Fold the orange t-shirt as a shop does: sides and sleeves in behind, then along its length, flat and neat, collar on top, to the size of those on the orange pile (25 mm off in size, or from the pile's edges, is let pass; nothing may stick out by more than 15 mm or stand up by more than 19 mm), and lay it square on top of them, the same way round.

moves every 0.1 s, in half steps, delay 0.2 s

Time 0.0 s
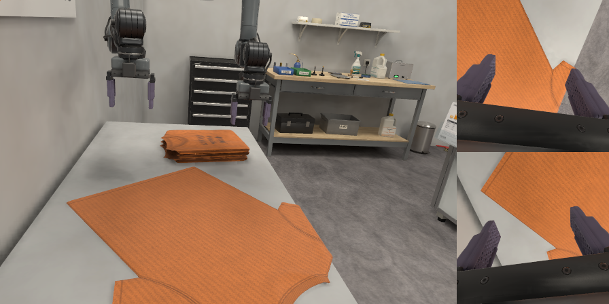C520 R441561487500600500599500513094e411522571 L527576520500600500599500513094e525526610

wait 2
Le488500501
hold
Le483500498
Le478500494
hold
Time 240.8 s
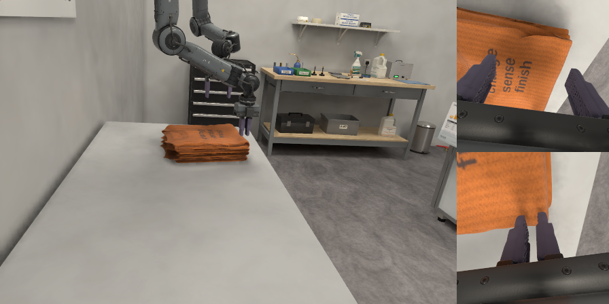C520 R530611596500600500596500529015e455517563 L498582648500600500596500529093e469505719

R500526500500500500497
R500514500
hold
hold
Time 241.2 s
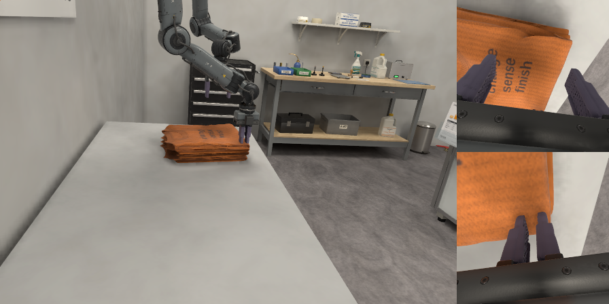C520 R530617596500600500596500529012e458517565 L498582649500600500596500529093e469505719

hold
hold
R500486500
R500472500500500500511
R496456501
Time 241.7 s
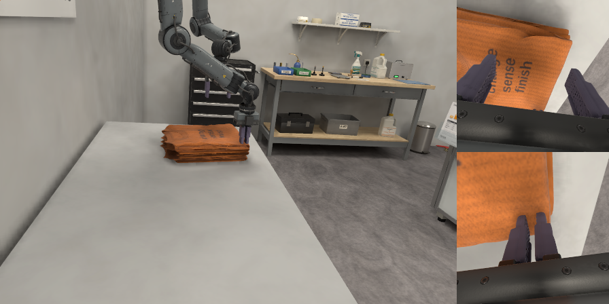C520 R530616596500600500596500529012e458517564 L498582649500600500596500529093e469505719

R491444502500500500525
R485442504
R480444507500500500538
R477444510
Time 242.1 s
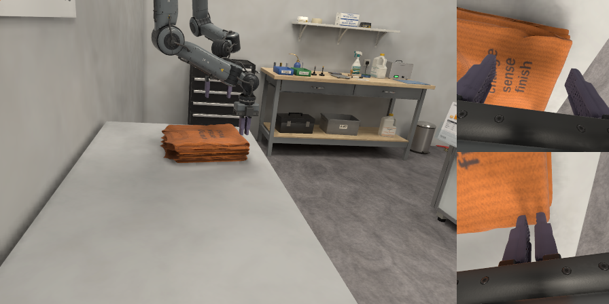C520 R528605596500600500596500529024e452517561 L498582648500600500596500529093e469505719

R476444511500500500528
R475446510
R473446511498502501520
R474446515
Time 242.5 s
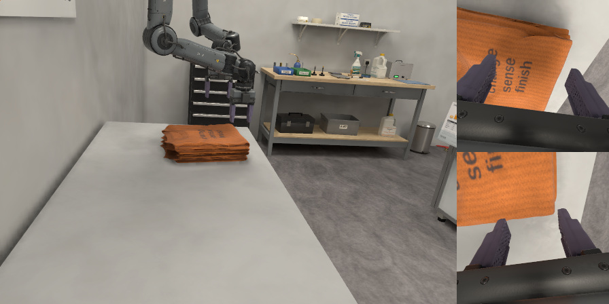C520 R522592599501600500596499529067e446518555 L498582649500600500596500529093e469505719

R475450517501500502512
R477460513
R482472509
R492486506
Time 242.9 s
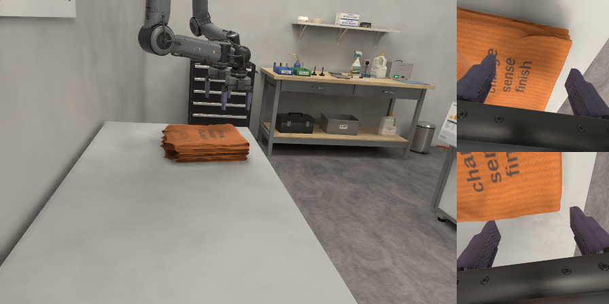C520 R517581602500600500596500529093e446517548 L498582649500600500596500529093e469505719

R498496501
hold
hold
hold
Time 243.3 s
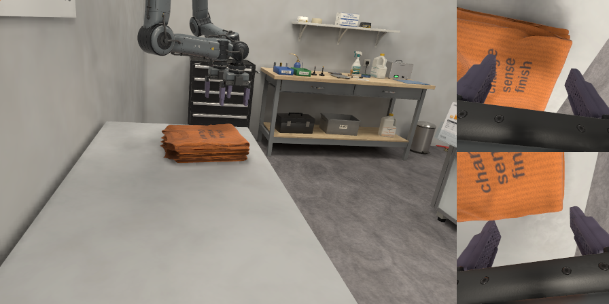C520 R516579602500600500596500529093e446517547 L498582649500600500596500529093e469505719

hold
hold
hold
hold
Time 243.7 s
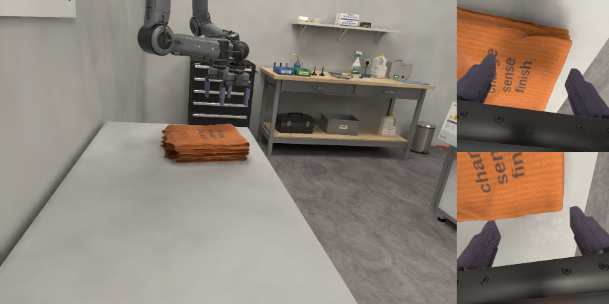C520 R516579602500600500596500529093e446517547 L498582649500600500596500529093e469505719

hold
hold
